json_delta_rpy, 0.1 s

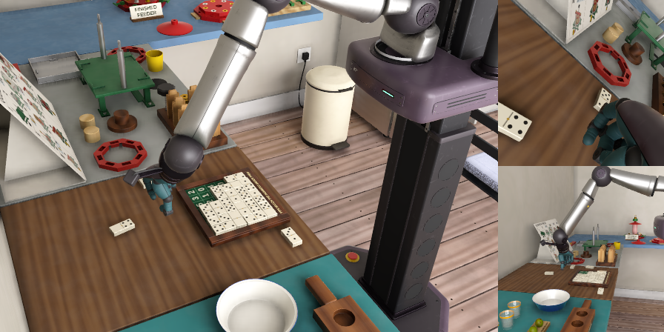R 625 -74 37, -1 0 -100, 11 -99 0, 21, tips 16 21 106, 17 70 108, 6 43 74, -10 41 66, -21 39 59. Base. Camera 910 896 869, -38 -72 -58, -89 45 3

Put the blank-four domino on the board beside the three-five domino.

{"arm": {"position": {"x": 19.6, "y": 0.1, "z": -2.1}, "rotation": {"roll": 0.0, "pitch": 0.0, "yaw": 0.9}, "grip": 0.20, "thumb": {"thumb_x": 0.3, "thumb_y": -0.9, "thumb_z": 0.5}}}
